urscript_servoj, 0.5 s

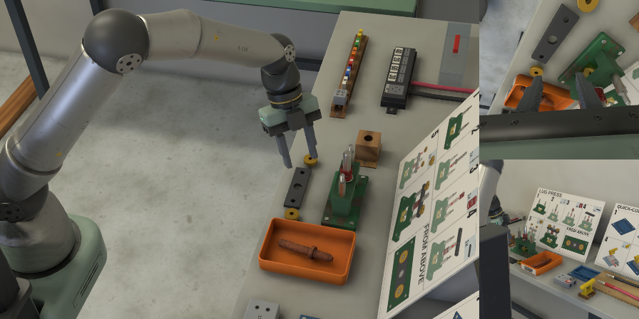R joints 72 35 32 98 -46 61 -56, 334 -458 104, -26 -27 -93, 62 -78 5, 46. Torso joints 512. Base. Camera -672 -725 1132, 66 26 -70, 29 -95 -8
servoj([1.2609, 0.6059, 0.5614, 1.7114, -0.8104, 1.0642, -0.9807])
rq_move(149)
set_torso([0.512])
set_base([0.000, 0.000, 0.0000])

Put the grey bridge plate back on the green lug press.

servoj([1.3810, 0.6753, 0.5814, 1.6902, -0.5026, 0.9365, -0.6732])
rq_move(140)
